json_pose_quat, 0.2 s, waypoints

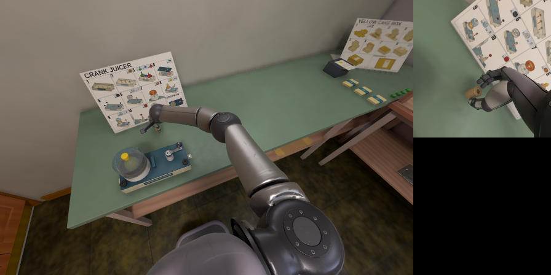R 659 30 37, 0 0 -100, 96 26 0, 34, tips 13 16 104, 20 62 105, 5 62 105, -8 34 55. Base. Head -22 55. Camera 119 -28 632, 53 -21 -82, -37 -93 0
{"arm": {"position": [0.659, 0.030, 0.037], "rotation": [0.001, -0.606, -0.795, 0.002], "gripper": 0.034, "thumb": [0.013, 0.016, 0.104], "index": [0.020, 0.062, 0.105], "middle": [0.005, 0.062, 0.105], "ring": [-0.008, 0.034, 0.055]}, "base": [0.000, 0.000, 0.000], "head": [-0.383, 0.958]}

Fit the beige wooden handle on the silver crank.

{"arm": {"position": [0.659, 0.031, 0.029], "rotation": [0.000, -0.607, -0.795, 0.001], "thumb": [0.013, 0.015, 0.104]}, "head": [-0.381, 0.957]}
